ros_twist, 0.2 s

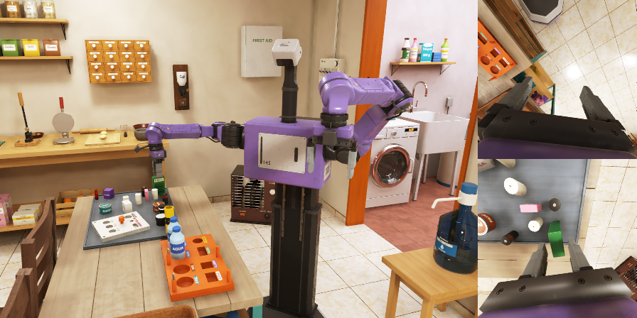R 104 -645 958, -1 0 -100, -57 -82 0, 42. L 519 273 1231, 0 0 -100, 0 100 0, 94. Base. Camera 1445 456 1534, -86 -42 -29, -44 90 0

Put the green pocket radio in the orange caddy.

right_twist: {linear: {x: 0.002, y: 0.000, z: -0.082}, angular: {x: 0.00, y: 0.00, z: 0.00}}
right_gripper: {position: 0.042}
left_twist: {linear: {x: 0.000, y: 0.000, z: 0.000}, angular: {x: 0.00, y: 0.00, z: 0.00}}
left_gripper: {position: 0.094}
cmd_vel: {linear: {x: 0.000, y: 0.000}, angular: {z: 0.00}}
